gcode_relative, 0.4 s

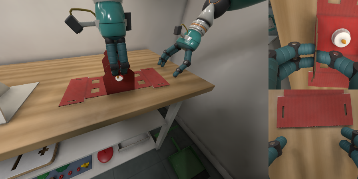R 404 -362 36, 13 51 -85, 97 -25 0, 88, tips 0 -53 146, 12 52 147, -12 52 147. L 399 -130 81, -1 -2 -100, 97 -26 -1, 0, tips 0 10 129, 12 -4 130, -12 -4 130. Base. Head -32 39. Camera 174 -45 206, 66 -41 -63, -53 -85 0

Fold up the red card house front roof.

T1 G91 G1 X2.6 Y4.5 Z-7.3 A2.1 B-0.1 C0.0 S87.6
T2 G91 G1 X3.4 Y11.8 Z6.4 A-7.2 B1.8 C0.0 S0.0
